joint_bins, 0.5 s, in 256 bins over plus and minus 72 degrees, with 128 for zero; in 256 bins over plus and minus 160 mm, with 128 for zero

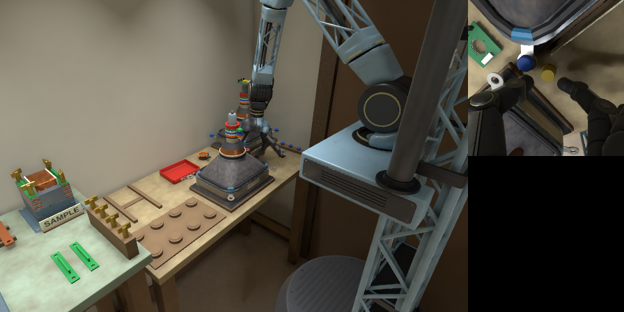R joints -3 38 -6 128 39 14 87, 567 6 40, 5 9 -99, -59 -80 -10, 35, tips 0 -31 176, 30 125 157, 0 28 178, -30 125 157. Torso joints 479. Camera -208 834 646, 64 -60 -48, -69 -73 -1

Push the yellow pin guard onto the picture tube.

133 134 133 127 130 123 125 59 128 128 128 128 128 128 128 128 128 128 128 128 128
